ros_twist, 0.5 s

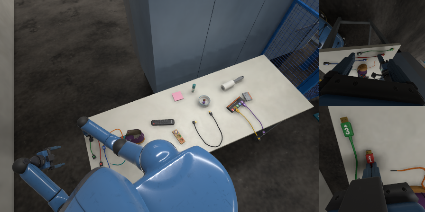R 658 -127 16, 1 0 -100, -28 -96 0, 6. L 628 103 179, 8 -48 -87, 82 -47 33, 94. Base. Camera -31 -126 1250, 35 -34 -87, -75 -66 -4

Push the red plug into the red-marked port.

right_twist: {linear: {x: 0.005, y: 0.001, z: 0.210}, angular: {x: 0.05, y: -0.31, z: 0.00}}
right_gripper: {position: 0.000}
left_twist: {linear: {x: 0.000, y: 0.000, z: 0.000}, angular: {x: 0.00, y: 0.00, z: 0.00}}
left_gripper: {position: 0.094}
cmd_vel: {linear: {x: 0.000, y: 0.000}, angular: {z: 0.000}}
